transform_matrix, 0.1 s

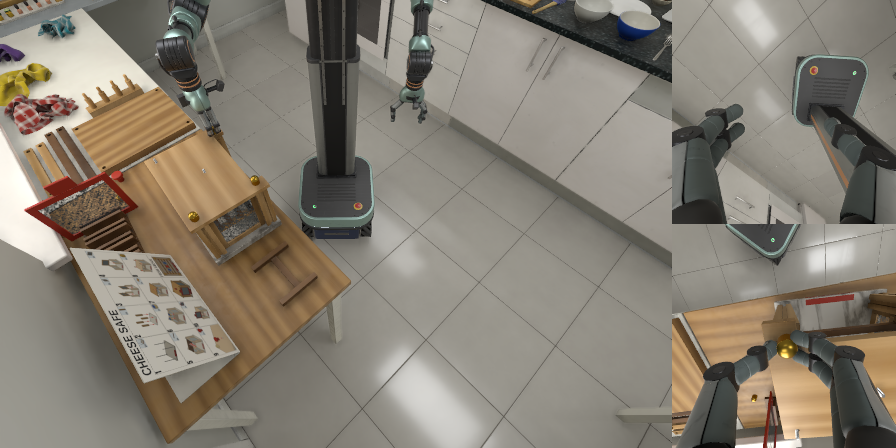R 382 -366 1039, 0 1 -100, 81 58 1, 13, tips 0 -15 145, 12 15 146, -12 16 146. L 115 289 829, 0 0 -100, 1 -100 0, 90, tips 0 54 145, 12 -53 147, -12 -53 147. Base. Camera 1136 29 1734, -51 -2 -86, 0 100 -2
right matrix: -0.581 0.814 0.002 0.382 0.814 0.581 0.006 -0.366 0.003 0.005 -1.000 1.039; gripper: 0.013; thumb: 0.000 -0.015 0.145; index: 0.012 0.015 0.146; middle: -0.012 0.016 0.146
left matrix: 1.000 0.005 -0.001 0.115 0.005 -1.000 -0.003 0.289 -0.001 0.003 -1.000 0.829; gripper: 0.090; thumb: 0.000 0.054 0.145; index: 0.012 -0.053 0.147; middle: -0.012 -0.053 0.147
base: 0.000 0.000 0.000

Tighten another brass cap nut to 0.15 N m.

right matrix: -0.209 0.978 0.004 0.382 0.978 0.209 0.004 -0.365 0.003 0.005 -1.000 1.040; gripper: 0.000; thumb: 0.000 -0.004 0.141; index: 0.012 0.006 0.143; middle: -0.012 0.007 0.143
left matrix: 1.000 0.005 -0.002 0.115 0.005 -1.000 -0.002 0.289 -0.002 0.002 -1.000 0.829; thumb: 0.000 0.054 0.146; index: 0.012 -0.052 0.147
